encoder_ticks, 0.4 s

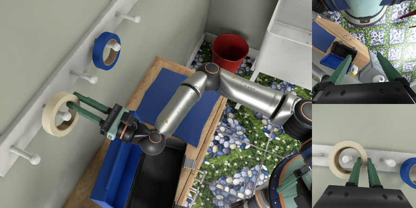R joints 93 51 -86 90 -9 -81 -95, 643 -445 554, 70 -68 21, -70 -72 0, 19. L joints 160 0 -110 63 -20 108 -117, 284 -20 615, 0 0 -100, 0 100 0, 80. Torso joints 434. Camera 568 -1 1208, -16 -48 -86, -95 33 -1
3107,2634,1073,3069,1942,1122,964,19,3870,2046,800,2769,1824,3281,714,80,434

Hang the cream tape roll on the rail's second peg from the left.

3077,2628,1066,3019,1917,1164,1004,0,3870,2046,800,2769,1824,3282,714,80,434
